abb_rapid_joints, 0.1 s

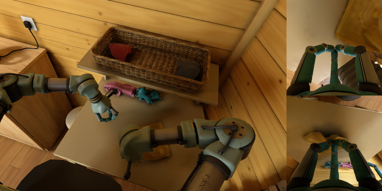R joints 98 30 -112 139 98 -89 70, 353 -110 149, 15 2 -99, 37 93 8, 1, tips 0 -9 148, 7 5 149, -6 4 149. L joints 79 32 -91 99 -113 77 -45, 502 57 122, 1 -37 -93, 3 -93 37, 2, tips 0 12 141, 7 -4 139, -6 -3 139. Torso joints 348. Base. Camera 118 -174 874, 60 13 -79, 29 -95 7
T_ROB_R: MoveAbsJ [98.2,30.2,-111.6,138.8,98.4,-89.3,69.5], vmax, fine, tool0;
T_ROB_R: g_MoveTo 0.5;
T_ROB_R: Set_thumb [0.0,-8.5,148.2];
T_ROB_R: Set_index [7.1,5.3,148.6];
T_ROB_R: Set_middle [-5.9,4.4,148.5];
T_ROB_L: MoveAbsJ [79.4,32.4,-90.6,98.8,-112.9,76.7,-45.5], vmax, fine, tool0;
T_ROB_L: g_MoveTo 2.2;
T_ROB_L: Set_thumb [0.0,11.7,141.0];
T_ROB_L: Set_index [7.5,-3.8,139.4];
T_ROB_L: Set_middle [-6.4,-3.1,139.2];
Set_torso [347.9];
Set_base [0.0,0.0,0.0];

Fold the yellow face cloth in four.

T_ROB_R: g_MoveTo 20.5;
T_ROB_R: Set_thumb [0.0,12.8,136.1];
T_ROB_R: Set_index [-17.8,-10.1,129.4];
T_ROB_R: Set_middle [18.5,-10.5,129.4];
T_ROB_L: MoveAbsJ [76.5,30.4,-90.3,97.1,-112.2,73.8,-48.4], vmax, fine, tool0;
T_ROB_L: g_MoveTo 31.5;
T_ROB_L: Set_thumb [0.0,23.9,146.5];
T_ROB_L: Set_index [20.8,-11.7,146.3];
T_ROB_L: Set_middle [-20.6,-12.0,146.3];
Set_base [0.2,0.0,0.0];
